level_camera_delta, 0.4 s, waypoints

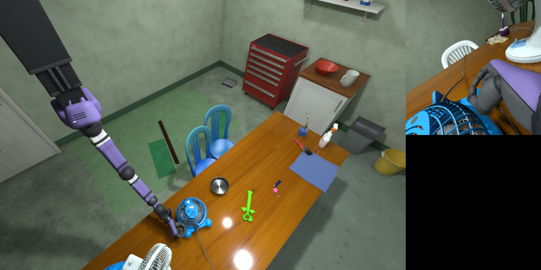R -115 1399 345, 90 44 -2, -3 1 -100, 0, tips 18 40 104, 20 53 102, 6 34 78, -8 29 71, -17 31 63. Base. Camera 2238, 0 76 65, 100 0 0

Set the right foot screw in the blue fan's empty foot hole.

R506507499499500500501t500503498i500498499m500500500r500500498l501500500 B500499500
